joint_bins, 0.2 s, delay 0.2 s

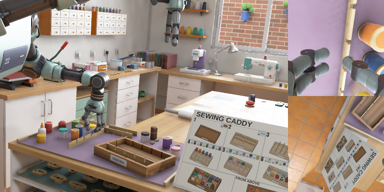R joints 108 -22 6 7 -113 -66, 624 3 1374, 0 0 -100, 0 100 0, 126, tips 0 -75 146, 12 74 147, -12 74 147. L joints -15 51 108 47 -94 -13, 329 451 915, -13 7 -99, -88 44 14, 17, tips 0 18 145, 12 -17 146, -12 -17 146. Torso joints 841. Base. Camera 513 -1154 1436, 3 98 -21, 100 -1 7

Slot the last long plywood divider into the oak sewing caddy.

128 128 128 128 128 128 255 128 128 128 128 128 128 128 128 128 125 129 125 128 133 126 35 128 128 128 128 128 128 128 128 128 128 128 128 128
